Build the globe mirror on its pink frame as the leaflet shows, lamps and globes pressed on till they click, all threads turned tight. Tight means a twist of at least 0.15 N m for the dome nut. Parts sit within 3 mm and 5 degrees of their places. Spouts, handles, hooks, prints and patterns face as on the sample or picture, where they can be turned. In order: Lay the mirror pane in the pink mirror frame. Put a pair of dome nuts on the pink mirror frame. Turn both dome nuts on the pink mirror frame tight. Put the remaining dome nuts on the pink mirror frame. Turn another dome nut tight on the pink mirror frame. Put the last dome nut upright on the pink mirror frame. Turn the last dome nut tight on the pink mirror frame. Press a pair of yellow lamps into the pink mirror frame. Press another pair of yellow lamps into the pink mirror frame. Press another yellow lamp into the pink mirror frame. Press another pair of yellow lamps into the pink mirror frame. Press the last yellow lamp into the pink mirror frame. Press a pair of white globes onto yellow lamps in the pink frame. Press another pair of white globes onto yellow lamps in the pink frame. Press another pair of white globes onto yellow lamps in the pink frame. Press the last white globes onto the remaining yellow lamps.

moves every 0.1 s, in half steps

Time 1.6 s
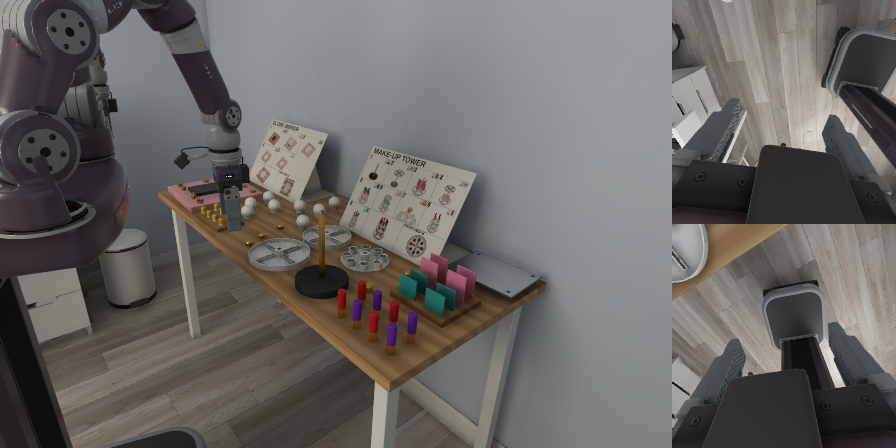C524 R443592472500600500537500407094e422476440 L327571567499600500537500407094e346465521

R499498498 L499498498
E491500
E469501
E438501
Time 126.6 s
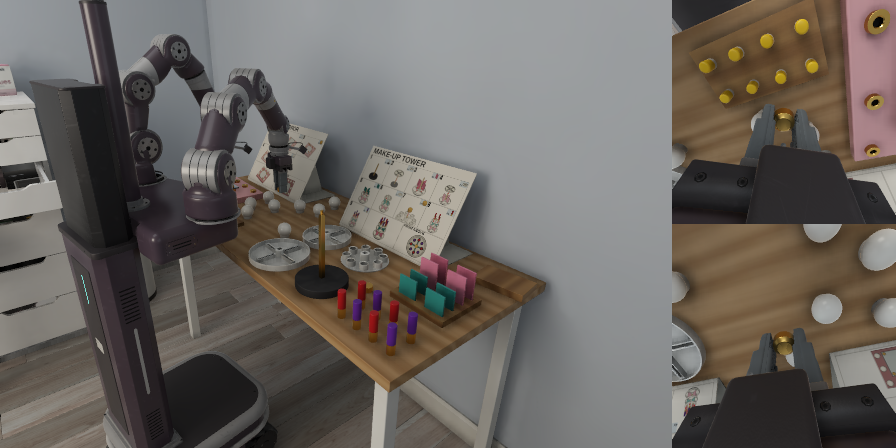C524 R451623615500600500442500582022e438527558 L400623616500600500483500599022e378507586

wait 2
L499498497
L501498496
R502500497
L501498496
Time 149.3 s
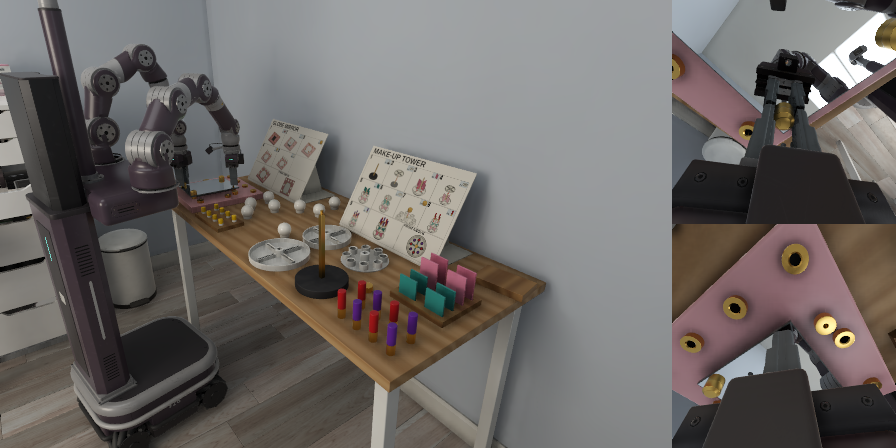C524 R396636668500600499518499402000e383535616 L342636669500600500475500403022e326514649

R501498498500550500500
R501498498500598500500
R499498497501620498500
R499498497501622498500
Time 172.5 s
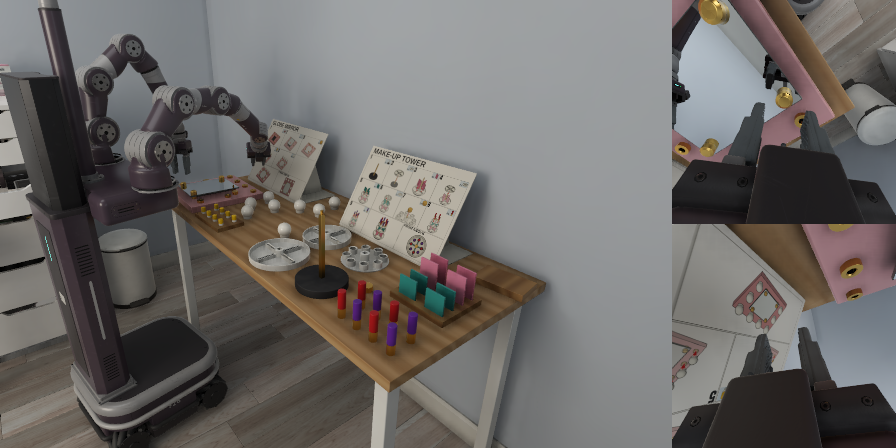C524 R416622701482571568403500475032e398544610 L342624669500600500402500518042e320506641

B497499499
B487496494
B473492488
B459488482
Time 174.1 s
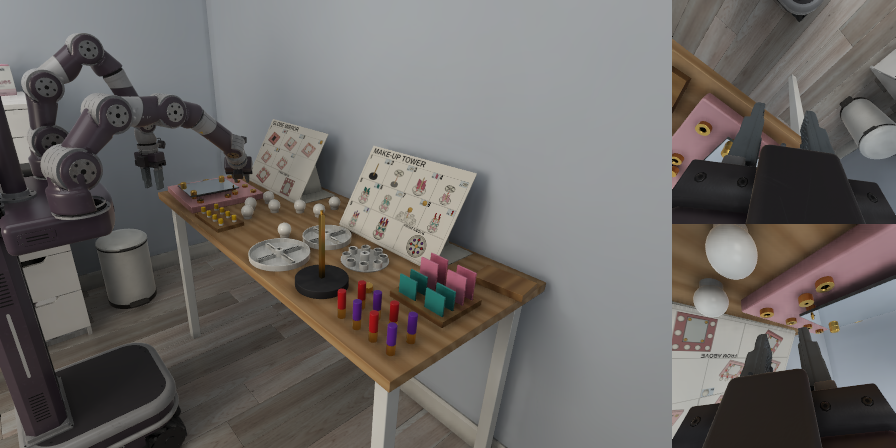C524 R411622644492571570401500489032e380544555 L333625623500600500405500532042e307506598

hold
hold
hold
hold
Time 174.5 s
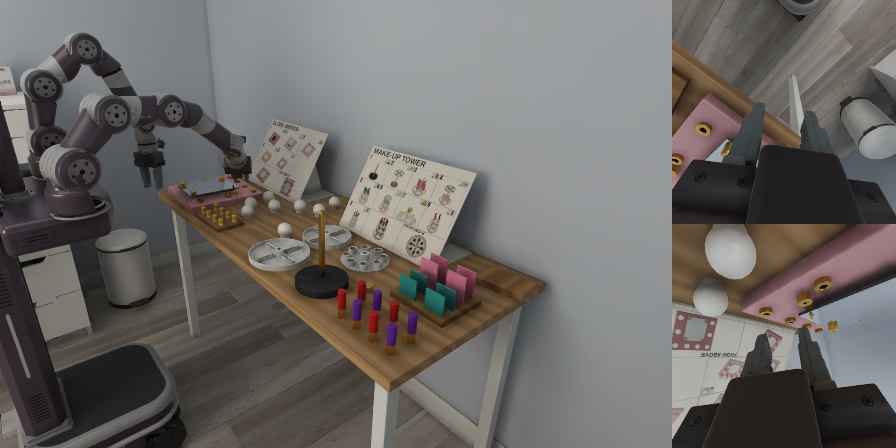C524 R411622643493571570401500489032e380544555 L333624622500600500405500532042e307506598

hold
hold
R485498513
R472498531
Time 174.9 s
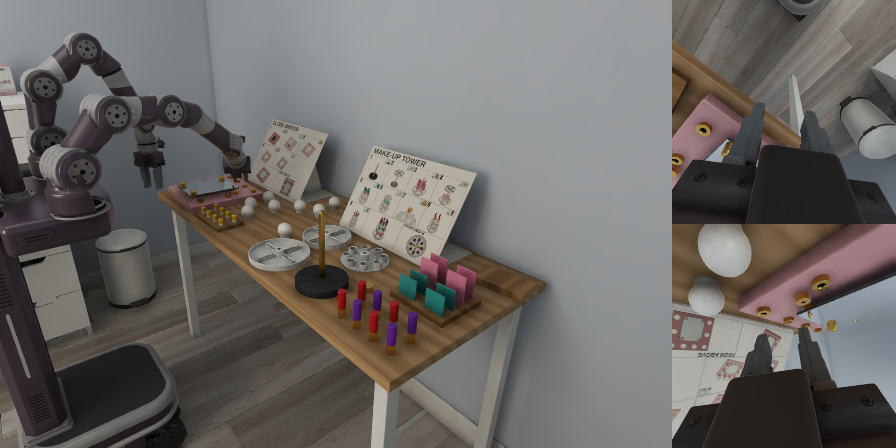C524 R409622645492571570401500489032e379544556 L333624622500600500405500532042e307506598

R458498549
R450498556
R454504551
R466514539
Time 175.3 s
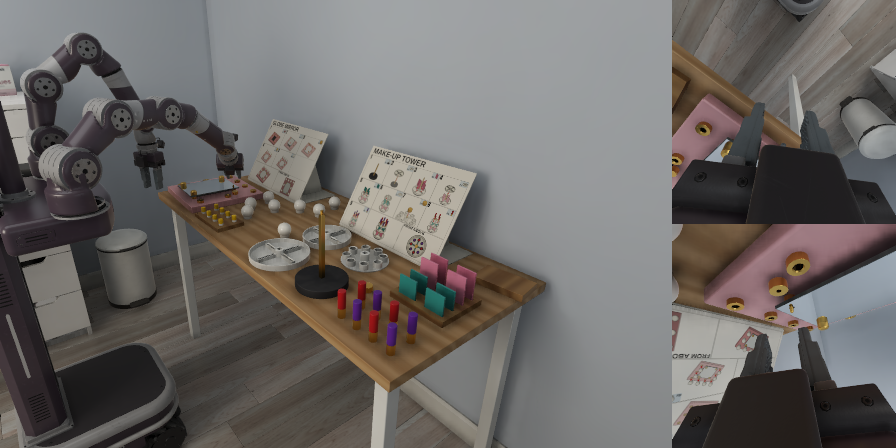C524 R400623657493571570401500489032e375547562 L333624622500600500405500532042e307506598

R478524523
R491526509
R497516501
R499504497
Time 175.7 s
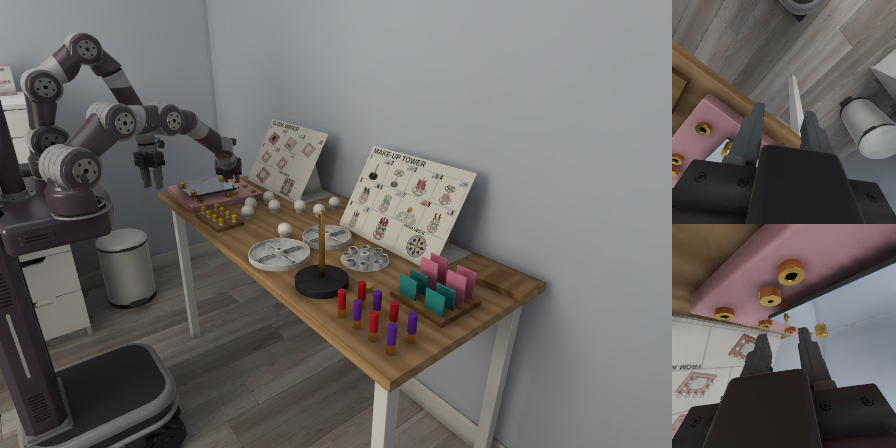C524 R398627659493571570401500489032e373552565 L333624622500600500405500532042e307506598

hold
hold
R507516494
R514534493
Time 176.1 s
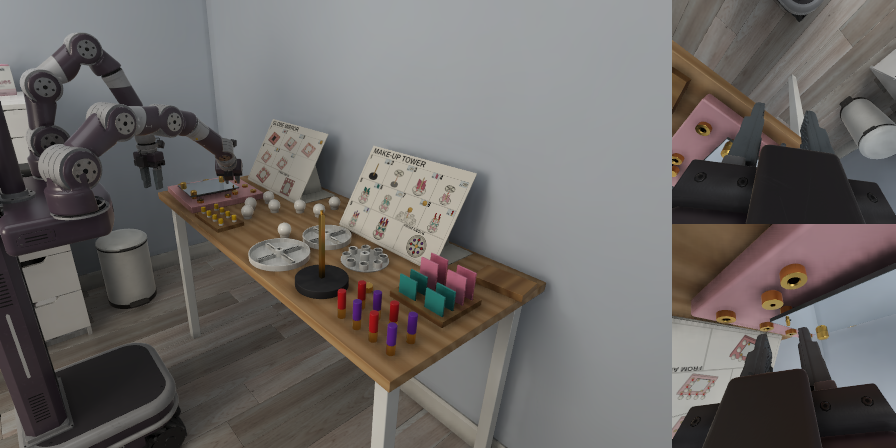C524 R399630658493571570401500489032e374553565 L332624622500600500405500532042e307506598

R511544494
R506538496
R500532496
R499522497
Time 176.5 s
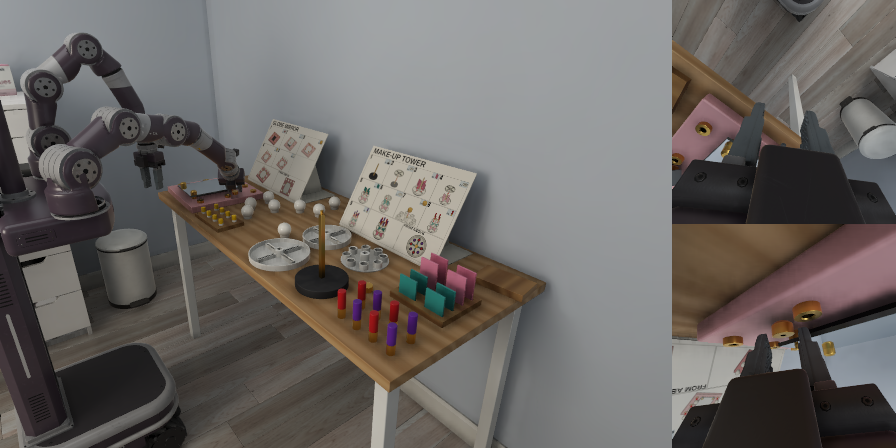C524 R400638658492571570401500489032e375560565 L333624622500600500405500532042e307506598

hold
R501500498
hold
R499498497500500500468
hold
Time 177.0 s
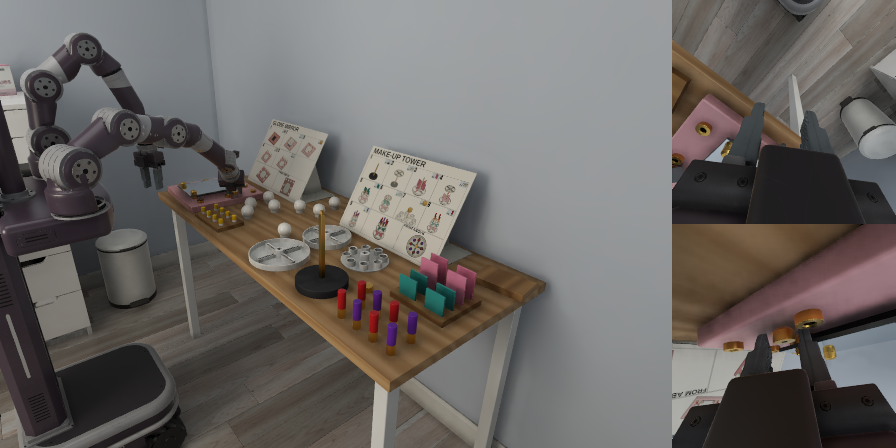C524 R400639658493571570401500489032e375561566 L333624622500600500405500532042e307506598

hold
hold
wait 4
R499474497 L498498499500494500500
R498450495 L495496502500486500500
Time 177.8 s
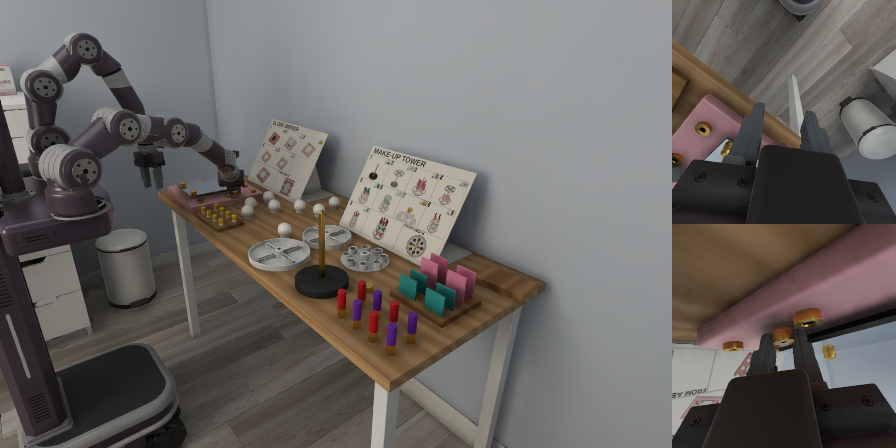C524 R400638658493571570401500489022e375560565 L333624622500600500405500531042e307506598

R495428482498498499500 L494494504500478500500
R493422464494494495500 L491494505500472500500
R488442435475484482500 L490494507500468500500
R485470409459474470500 L490492507502464501500
